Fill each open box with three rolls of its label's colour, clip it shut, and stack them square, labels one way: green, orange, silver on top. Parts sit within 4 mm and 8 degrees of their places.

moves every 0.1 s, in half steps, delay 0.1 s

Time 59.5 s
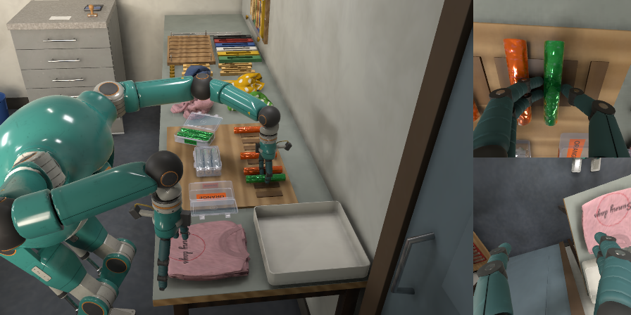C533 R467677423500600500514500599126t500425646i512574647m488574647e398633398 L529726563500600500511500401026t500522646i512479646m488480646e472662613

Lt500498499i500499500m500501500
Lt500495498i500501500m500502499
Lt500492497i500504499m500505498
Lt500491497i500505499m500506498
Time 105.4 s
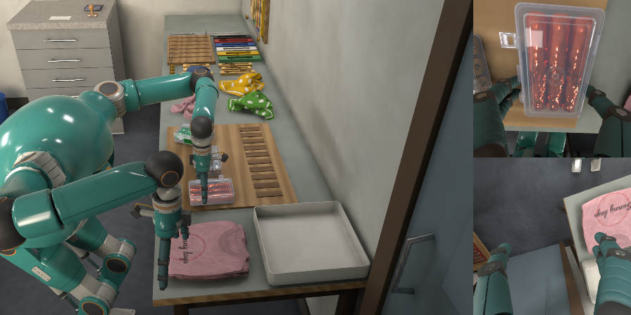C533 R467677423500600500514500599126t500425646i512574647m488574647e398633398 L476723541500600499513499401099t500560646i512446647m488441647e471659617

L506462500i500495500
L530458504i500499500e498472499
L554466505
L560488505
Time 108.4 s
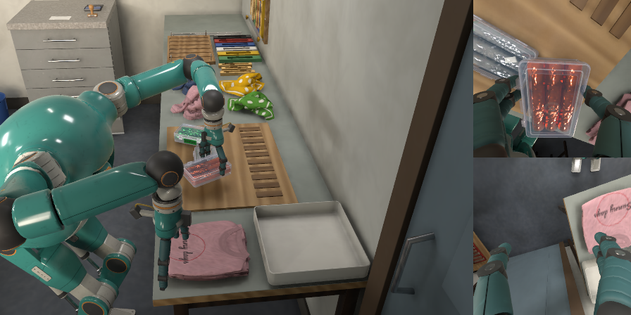C533 R467677423500600500514500599126t500425646i512574647m488574647e398633398 L483709561501600500561499421090t500553646i512444647m488448647e463650631

L464498606499410502500
L466500606501410502500
L466502606501410502500
L466502606499410502500
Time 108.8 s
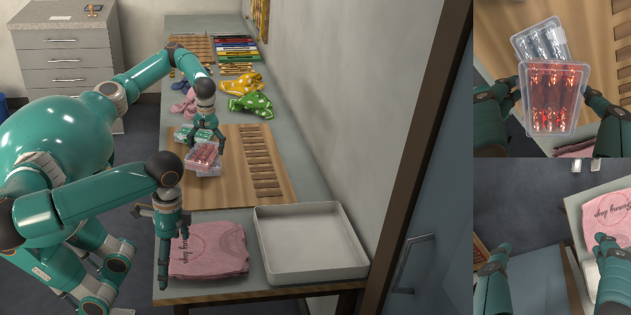C533 R467677423500600500514500599126t500425646i512574647m488574647e398633398 L476708584501600500597499477090t500553646i512444647m488448647e444646650

L466502606499410502500
L466502606501410502500
L466500606501410502500
L466500606501410502500e389480520
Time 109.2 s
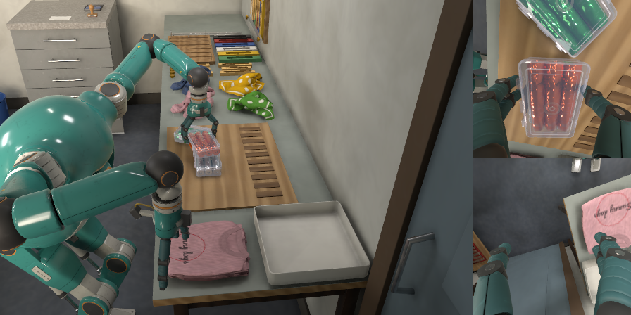C533 R467677423500600500514500599126t500425646i512574647m488574647e398633398 L469709608501600500590500543090t500553646i512444647m488448647e420642661

L466502606501412502500e397484511
L469502601498416501500e407486502
L475500580498434501500
L483500555500454500500
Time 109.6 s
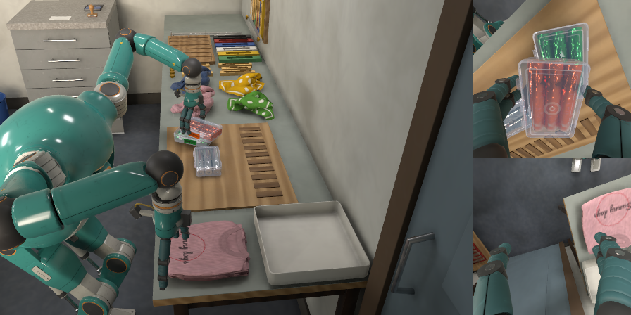C533 R467677423500600500514500599126t500425646i512574647m488574647e398633398 L462709630500600500547500588090t500553646i512444647m488448647e397638664

L493500527502476501500
hold
hold
L500498500
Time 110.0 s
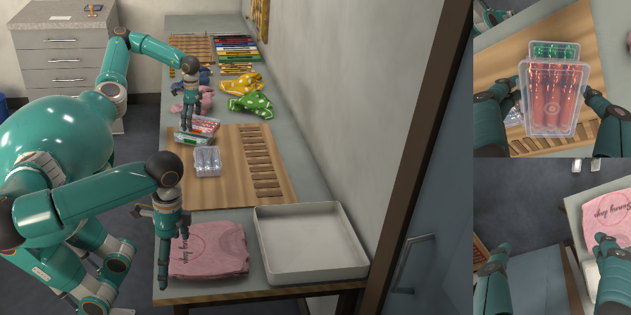C533 R467677423500600500514500599126t500425646i512574647m488574647e398633398 L461710635500600501533500595090t500553646i512444647m488448647e392637663

hold
hold
L481502506501500496500
L464506511502498493500
L467510508502498493500
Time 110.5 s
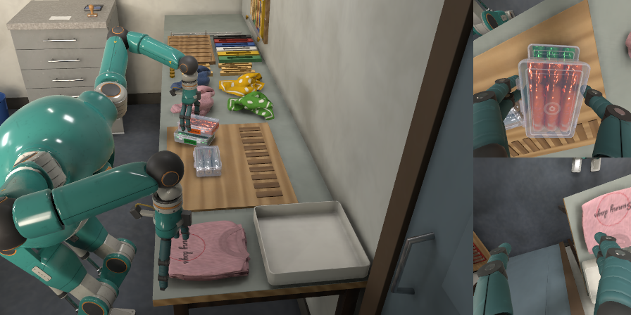C533 R467677423500600500514500599126t500425646i512574647m488574647e398633398 L458710636501600501533498594090t500553646i512444647m488448647e390636663

L482514503t500477499i500516501m500518500
L494512502t500492500i500506500m500506500
L499506502t500501500i500499500m500499500
Lt500502500i500498500m500498500
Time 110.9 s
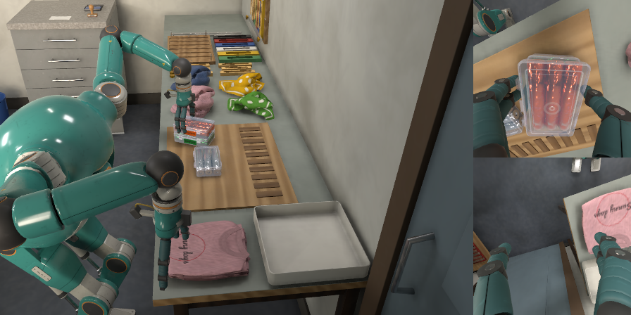C533 R467677423500600500514500599126t500425646i512574647m488574647e398633398 L454712637503600502532497595092t500553646i512443647m488447647e384635662

Lt500503500i500497500m500497500
Lt500504500i500496500m500497500
Lt500508500i500494500m500493500
Li500496500m500494500
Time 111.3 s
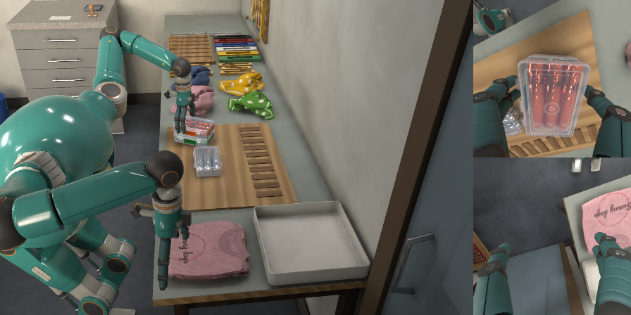C533 R467677423500600500514500599126t500425646i512574647m488574647e398633398 L454713637503600502532497595099t500557646i512439647m488443647e384635662

Lt500504500i500500499m500496500
L500496500i500502500
L500476500e492504500
L504454493500504500500e494506502
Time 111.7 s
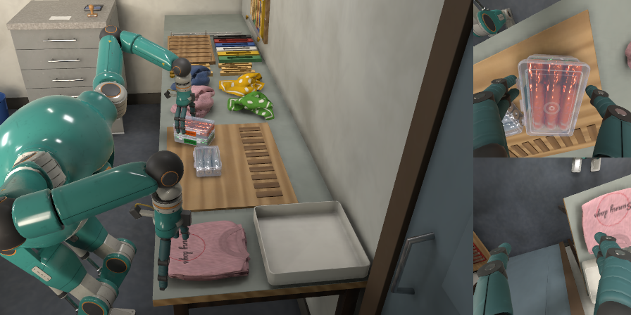C533 R467677423500600500514500599126t500425646i512574647m488574647e398633398 L454712637503600502532497595107t500563646i512438647m488439647e383635662

L518452461500528500500e527508507
L537460427501554502500e569514515
L552478401501574502500e610520514
L559492387501584502500
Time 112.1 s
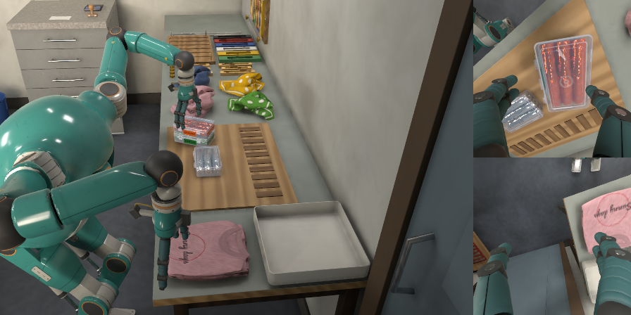C533 R467677423500600500514500599126t500425646i512574647m488574647e398633398 L460702626503600501556497583108t500563646i512438647m488439647e389637663

L561500380501588504500
L560504383501586504500
L553520395501576502500
L542540417500562500500
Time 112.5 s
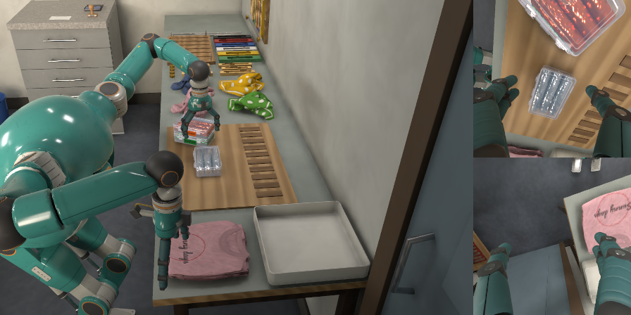C533 R467677423500600500514500599126t500425646i512574647m488574647e398633398 L473703601500600500595499532108t500563646i512438647m488439647e421642661

L526550453500536500500
L508550485
L500530500499502498500
L498510501
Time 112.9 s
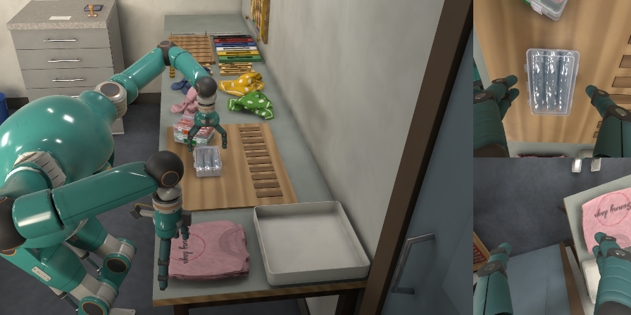C533 R467677423500600500514500599126t500425646i512574647m488574647e398633398 L477713592500600501599500510107t500563646i512438647m488439647e436647655

hold
L500500500
hold
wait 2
L500512500500498500500
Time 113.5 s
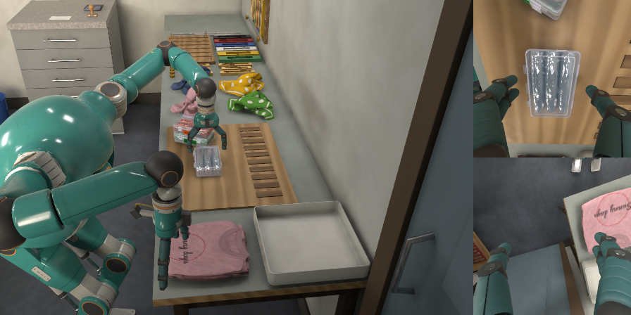C533 R467677423500600500514500599126t500425646i512574647m488574647e398633398 L477713592500600500600500510107t500563646i512438647m488439647e436647655

L501526502
L501536502
L502536499
L500532500
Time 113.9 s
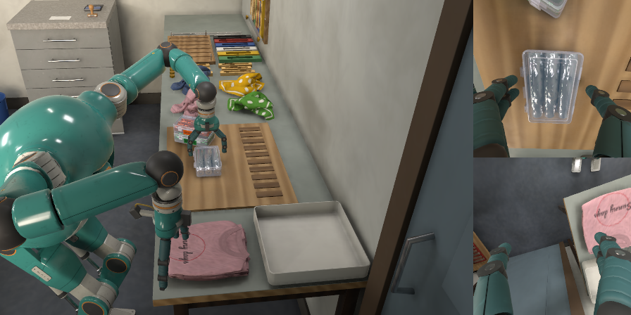C533 R467677423500600500514500599126t500425646i512574647m488574647e398633398 L477718592500600500599500511107t500563646i512438647m488439647e436648656

L500526500t500496500i500503500m500503500
L500518500t500495500i500504500m500504500
L500508500i500504500
Lt500497500i500499500m500504500
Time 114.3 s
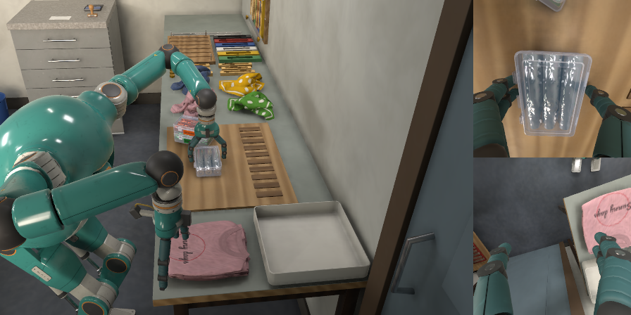C533 R467677423500600500514500599126t500425646i512574647m488574647e398633398 L477724592500600500599500511103t500560646i512440647m488441647e438650655

Lt500498500i500499500m500504500
Lt500498500m500504500
Lt500498500m500504500
Lt500497500m500499500
Lm500499500
Lt500498500
Lt500498500
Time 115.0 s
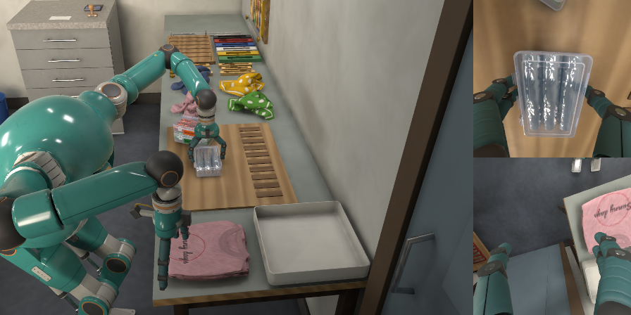C533 R467677423500600500514500599126t500425646i512574647m488574647e398633398 L477724592500600500599500511096t500554646i512439647m488444647e437650655

Lt500498500
L500496500
L500480500t500497501i500504501m500504501
L500458500t500486501i500513502m500513501
L500430500t500476499i500521501m500521500
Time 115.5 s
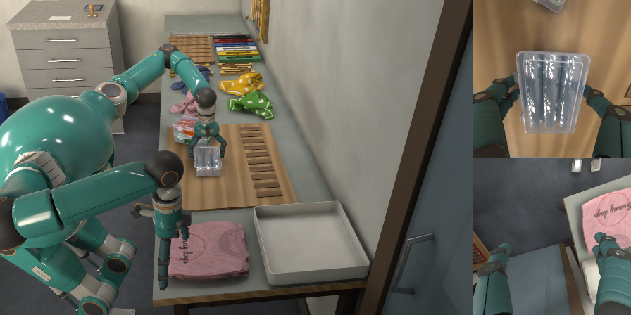C533 R467677423500600500514500599126t500425646i512574647m488574647e398633398 L477721592500600500599500511094t500553646i512440647m488444647e437650655

L498412501500498500500t500473498i500522501m500522500e487470500
L495404510498492501500t500473497m500522499
L491412526498480501500t500472497
L480448560501454502500t500473497
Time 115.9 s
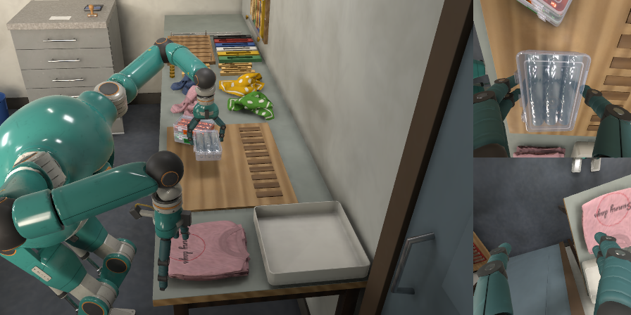C533 R467677423500600500514500599126t500425646i512574647m488574647e398633398 L476703594501600500599499515091t500552646i512443647m488446647e434644656

L471486592501428502500
L465504608499416502500
L465508608498416501500
L466506604500418500500e396488514
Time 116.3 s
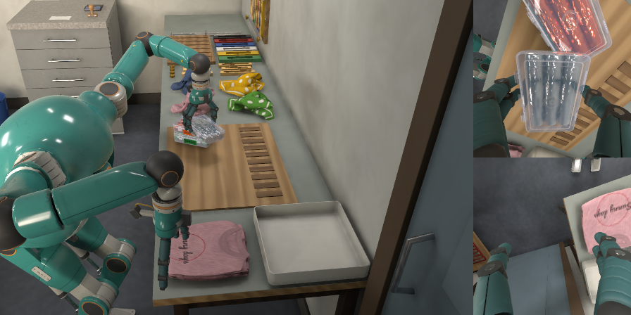C533 R467677423500600500514500599126t500425646i512574647m488574647e398633398 L470699614500600500578500563091t500552646i512443647m488446647e415641662

L468506599501424502500
L476504576501440502500
L484502551500460500500
L493500525500480500500
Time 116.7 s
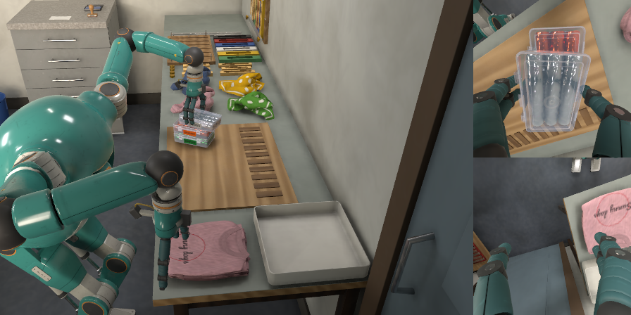C533 R467677423500600500514500599126t500425646i512574647m488574647e398633398 L464700632500600500537500593091t500552646i512443647m488446647e396638664

hold
L500500500
hold
hold
L479498506504502493500
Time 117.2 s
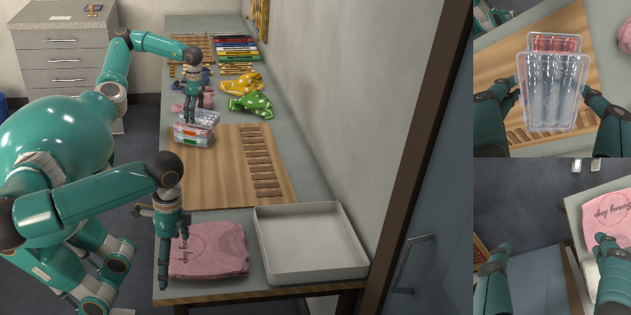C533 R467677423500600500514500599126t500425646i512574647m488574647e398633398 L464701635500600500532500595091t500552646i512443647m488446647e394637664

L461498509507500488500
L463502509507500490500
L481510506505500494500t500480499i500516501m500516500e470504498
L492512502t500493500i500505500m500506500
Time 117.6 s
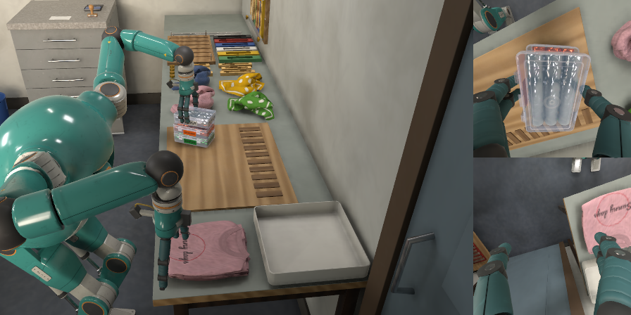C533 R467677423500600500514500599126t500425646i512574647m488574647e398633398 L458701636506600504532494594091t500552646i512443647m488446647e384636662

Lt500501500i500499500m500499500
Lt500502500i500498500m500498500
L500500500t500503500i500497500m500497500
Lt500504500i500496500m500496500
Lt500508500i500495500m500494500
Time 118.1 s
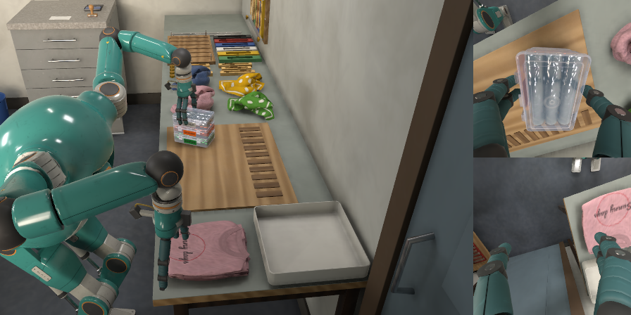C533 R467677423500600500514500599126t500425646i512574647m488574647e398633398 L457702637507600505532493594096t500555646i512440647m488444647e383637663

Li500497500m500496500
Li500501500
L500496500
L500482500
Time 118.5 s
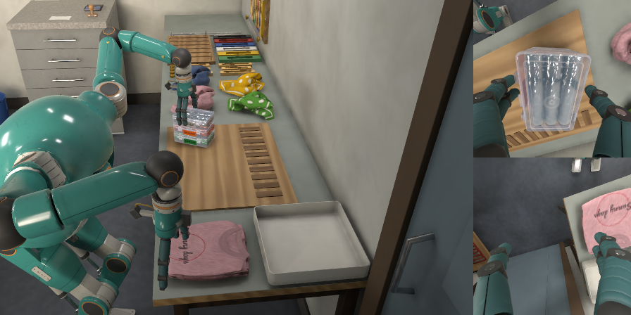C533 R467677423500600500514500599126t500425646i512574647m488574647e398633398 L457702637507600505532493594108t500562646i512436647m488439647e383637663

L501462502
L499440511
L497426526498500501500
L497434553497500503500e490506501
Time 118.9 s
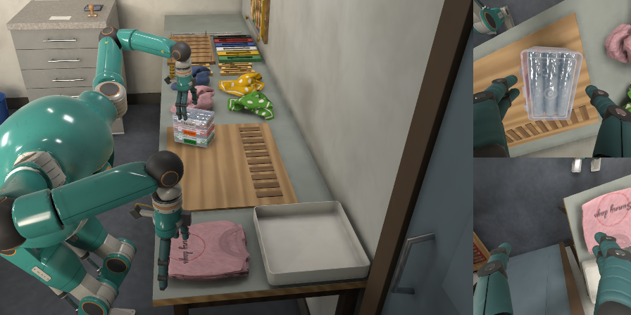C533 R467677423500600500514500599126t500425646i512574647m488574647e398633398 L457694638507600505532493594107t500563646i512438647m488439647e382636662

L499450575497502505500e492506500
L498460586497502505500e496502499
L497462588499500504500
L497462588499500504500
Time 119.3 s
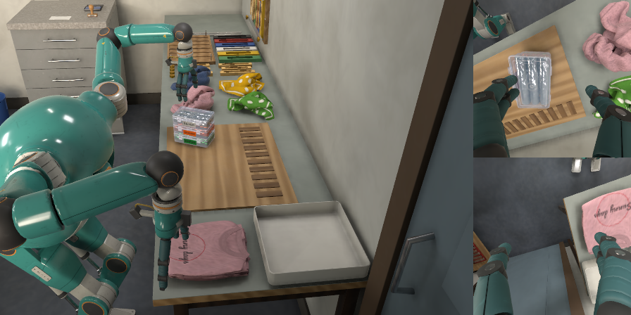C533 R467678423500600500514500599126t500425646i512574647m488574647e398633398 L457682652504600502533497594107t500563646i512438647m488439647e380637662

L497464582499500504500
L498472565499500502500e516502504
L498480544
L500490523501500502500
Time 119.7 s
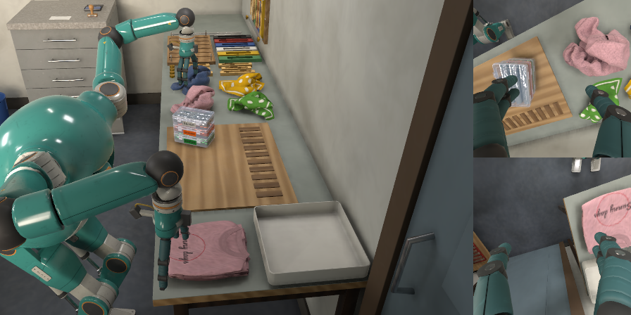C533 R467677423500600500514500599126t500425646i512574647m488574647e398633398 L456675669501600500533500594107t500563646i512438647m488439647e382636662

hold
hold
hold
hold
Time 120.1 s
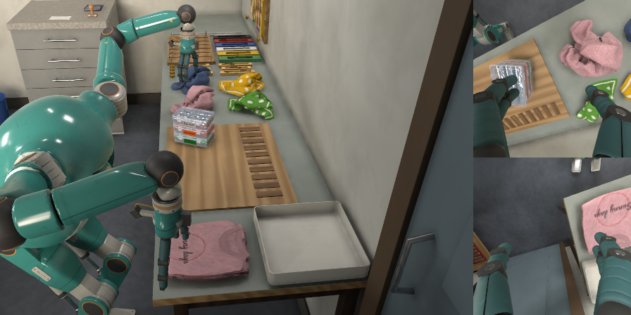C533 R467677423500600500514500599126t500425646i512574647m488574647e398633398 L456673672500600500533500594107t500563646i512438647m488439647e384636663

hold
hold
hold
hold
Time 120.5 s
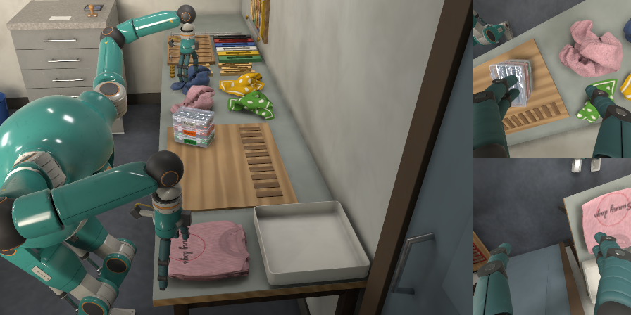C533 R467677423500600500514500599126t500425646i512574647m488574647e398633398 L456673672500600500533500595107t500563646i512438647m488439647e384636663

hold
hold
hold
hold
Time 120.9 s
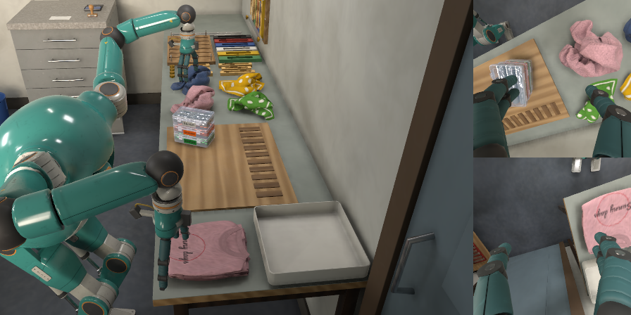C533 R467677423500600500514500599126t500425646i512574647m488574647e398633398 L456673672500600500533500595107t500563646i512438647m488439647e384636663

done
